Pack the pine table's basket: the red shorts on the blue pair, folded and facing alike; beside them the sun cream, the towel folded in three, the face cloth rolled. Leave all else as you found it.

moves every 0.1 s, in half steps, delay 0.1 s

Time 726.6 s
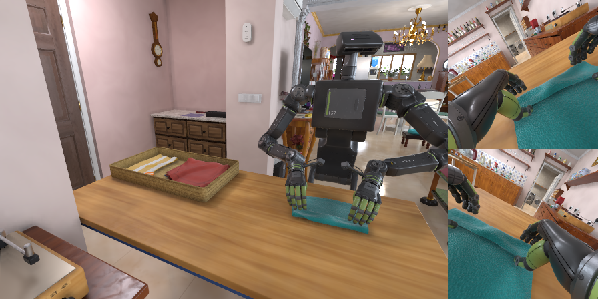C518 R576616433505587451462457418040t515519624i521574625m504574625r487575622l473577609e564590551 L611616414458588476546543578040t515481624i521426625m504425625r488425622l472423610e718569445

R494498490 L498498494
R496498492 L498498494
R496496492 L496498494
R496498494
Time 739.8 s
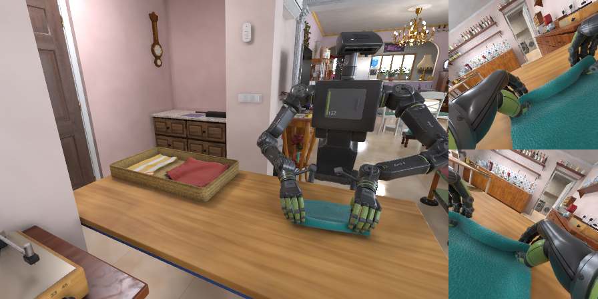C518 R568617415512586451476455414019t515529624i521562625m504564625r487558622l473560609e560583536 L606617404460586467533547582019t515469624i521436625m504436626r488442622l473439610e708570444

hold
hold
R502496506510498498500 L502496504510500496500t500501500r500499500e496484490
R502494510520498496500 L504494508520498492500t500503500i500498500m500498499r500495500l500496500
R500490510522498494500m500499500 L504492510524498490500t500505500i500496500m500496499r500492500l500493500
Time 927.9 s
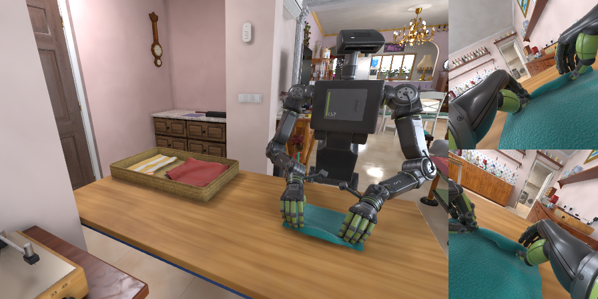C518 R565617408500585448456453423015t515533624i521563625m503562625r488558622l473560609e571594528 L593617393440571463543568559000t516460624i522452625m504449626r488453622l473451610e701592458

R504500506490500506500
R504500506492500506500
R502498504494500504500
hold
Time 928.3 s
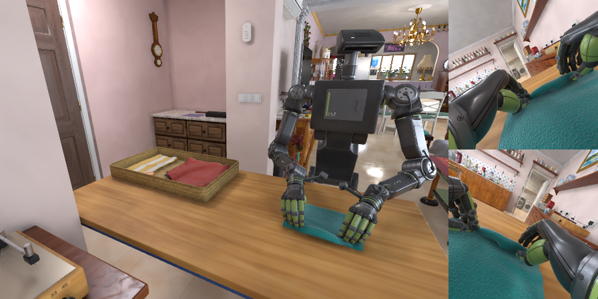C518 R565618409496582443458447427015t515533624i521563625m504562625r488557622l473559609e575596531 L593617393440571463543568559000t516460624i522452625m504449626r488453622l473451610e701592458

hold
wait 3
R500496500
hold
hold
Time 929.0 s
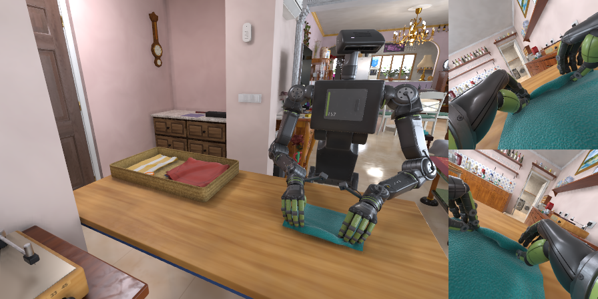C518 R565618409496581442458445427015t515533624i521563625m504562625r488557622l473559609e575596531 L593617393440571463543568559000t516460624i522452625m504449626r488453622l473451610e701592458

hold
R502498504502500498500
R504498506504500498500
R504498506504500498500
R504500506504500498500
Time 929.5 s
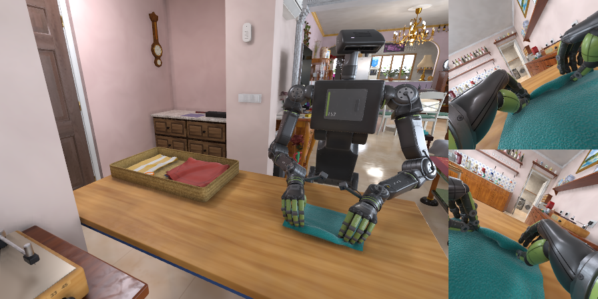C518 R566618409497582443457447427015t515533624i521563625m504562625r488557622l473559609e575596531 L593617393440571463543568559000t516460624i522452625m504449626r488453622l473451610e701592458

R504498506504500498500
R504498506504500498500
R504498506
R504498506502500498500
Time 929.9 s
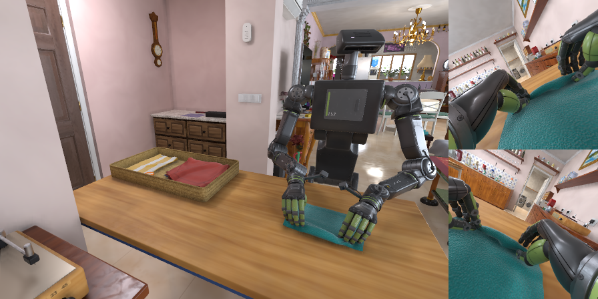C518 R566618410498584445457450425015t515533624i521563625m504562625r488557622l473559609e574596532 L593617393440571463543568559000t516460624i522452625m504449626r488453622l473451610e701592458

R502498506
R502498506
hold
hold
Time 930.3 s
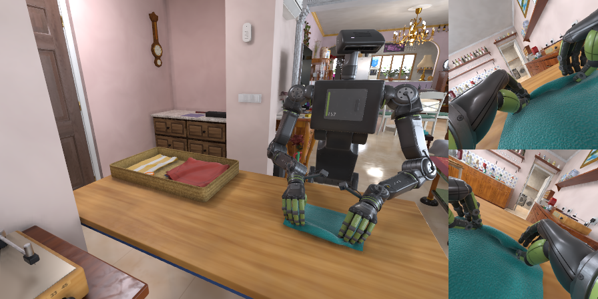C518 R567618411499584446456451425014t515533624i521563625m504562625r488557622l473559609e573596532 L593617393440571463543568559000t516460624i522452625m504449626r488453622l473451610e701592458

hold
L500494502t500492497i499503498m501502498r500497501l499498500
L500488504t499505500i500491502m500491500r499489501l496488501
L500488504t499520501i500480502m500479500r499477502l498474501
L500490502t499523502i500477501m500476500r499473500l500476500
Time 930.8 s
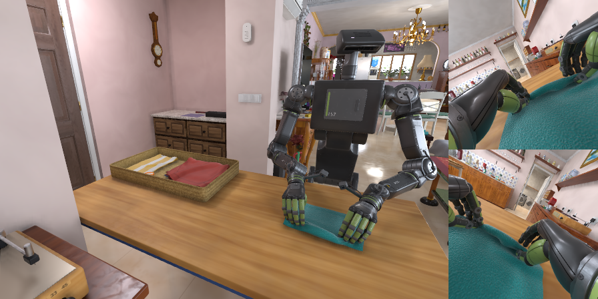C518 R567618411499584446456451425014t515533624i521563625m504562625r488557622l473559609e573596532 L593616393440571463543568559000t516460623i522449625m504447626r487449622l471448610e701592458

L502492502500498498500t500519500i499480499m500482499r501480499l502484499
L502490502t500510499i499488498l502492499
L502492502t500508499l501495499
L500492500502500500500t500506500
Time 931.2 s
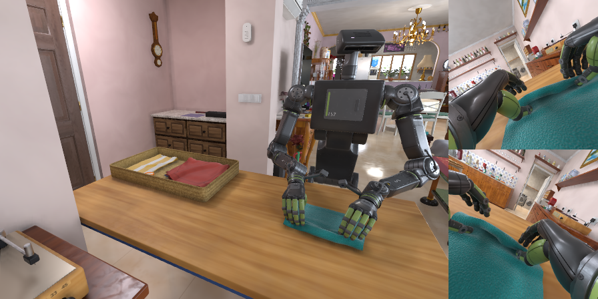C518 R567618411499584446456451425014t515533624i521563625m504562625r488557622l473559609e573596532 L593615394441571462543567560041t515480624i521425626m504423625r487423622l471423610e702591456

L500492500506502496500t500505500i500499500
L500492498510502494500
L500492496512500492500
L500494498510500492500t500499500
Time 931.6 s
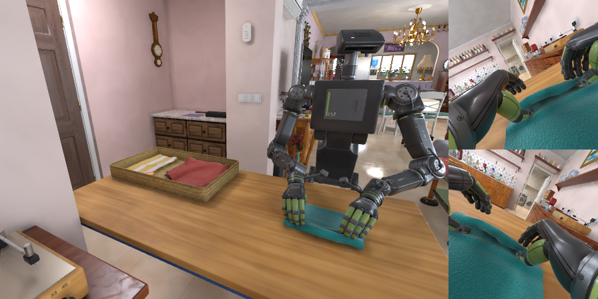C518 R567618411499584446456451425014t515533624i521563625m504562625r488557622l473559609e573596532 L593614393443574466545564562049t515486624i521423625m504423625r488422622l472420609e703588452

L502494498510500492500t500497500
L502496500512500492500
L500496496516500488500
L500500494520500484500
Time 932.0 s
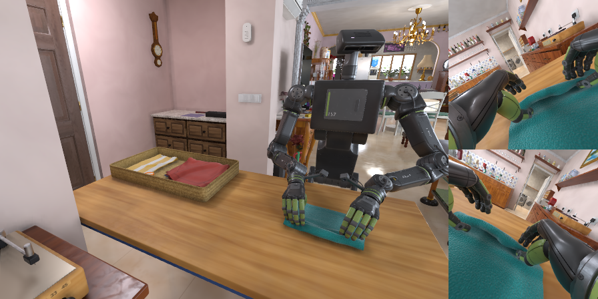C518 R567618411499584446456451425014t515533624i521563625m504562625r488557622l473559609e573596532 L593613393447580472549555567047t515485624i521423625m504423625r488422622l472420609e704582445

L500500494522500484500
L502502494524500484500e486450456
L502500494524500484500
L500500494522500484500
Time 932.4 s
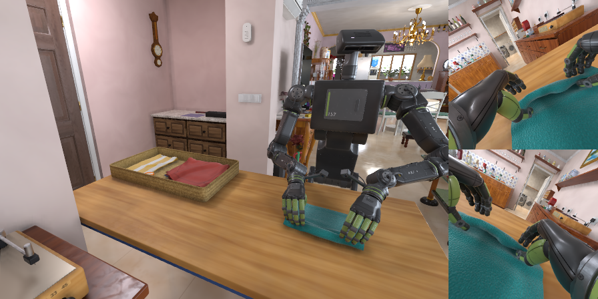C518 R567618411499584446456451425014t515533624i521563625m504562625r488557622l473559609e573596532 L594615392458589486554538575047t515484624i521423625m504423625r488422622l472420609e702573436

L500504494526500482500
L500508494530500478500
L500508494532500476500
L500506496530502480500
